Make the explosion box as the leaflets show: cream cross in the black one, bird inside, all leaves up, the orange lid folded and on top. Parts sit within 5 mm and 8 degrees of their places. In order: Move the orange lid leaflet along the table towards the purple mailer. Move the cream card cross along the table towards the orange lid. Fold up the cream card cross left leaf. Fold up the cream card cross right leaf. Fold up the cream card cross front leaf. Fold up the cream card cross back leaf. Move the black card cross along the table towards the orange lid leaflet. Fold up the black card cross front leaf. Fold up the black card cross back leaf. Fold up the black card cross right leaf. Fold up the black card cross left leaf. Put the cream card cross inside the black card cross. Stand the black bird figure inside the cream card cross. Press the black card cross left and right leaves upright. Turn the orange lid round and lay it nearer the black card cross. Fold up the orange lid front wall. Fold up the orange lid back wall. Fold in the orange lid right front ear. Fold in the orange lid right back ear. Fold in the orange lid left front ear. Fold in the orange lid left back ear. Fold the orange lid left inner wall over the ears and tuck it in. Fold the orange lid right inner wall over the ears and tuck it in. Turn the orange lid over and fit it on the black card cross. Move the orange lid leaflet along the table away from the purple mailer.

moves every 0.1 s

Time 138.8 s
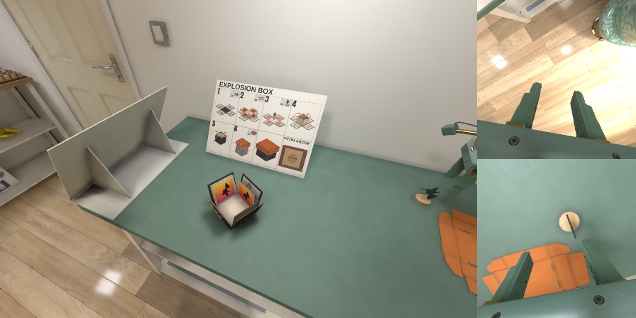C541 R647605336500600500560500580065e621549268 L380591282500600500543501410040e359534213

B475458523
B475459523
R500499500 B475460523
B478463521
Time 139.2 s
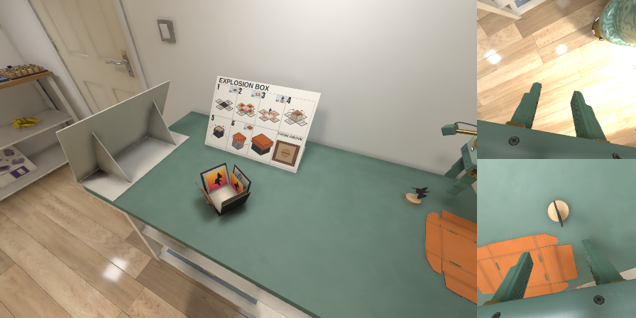C541 R647605336500600500560500580065e621549268 L379591282499600501543501410040e358534213

B481468518
B484473515
B488481510
B493489505
